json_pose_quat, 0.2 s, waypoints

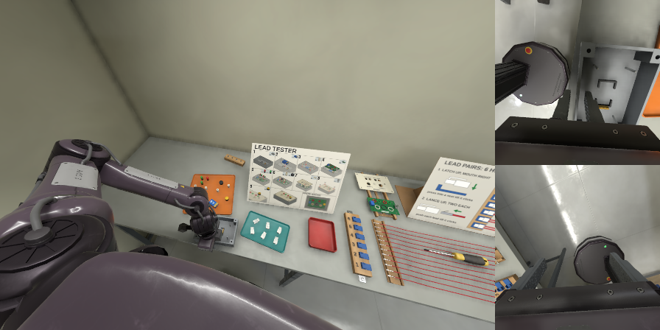R 136 -449 161, 0 0 -100, -99 12 0, 110. L 265 243 35, 0 0 -100, 97 26 0, 24. Base. Head 23 49. Camera 124 30 757, 61 26 -75, 39 -92 0
{"right": {"position": [0.136, -0.449, 0.161], "rotation": [0.000, 0.665, -0.747, -0.001], "gripper": 0.110}, "left": {"position": [0.265, 0.243, 0.035], "rotation": [0.000, 0.609, 0.793, 0.001], "gripper": 0.024}, "base": [0.000, 0.000, 0.000], "head": [0.400, 0.849]}

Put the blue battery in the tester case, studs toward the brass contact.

{"left": {"position": [0.265, 0.243, 0.050]}}
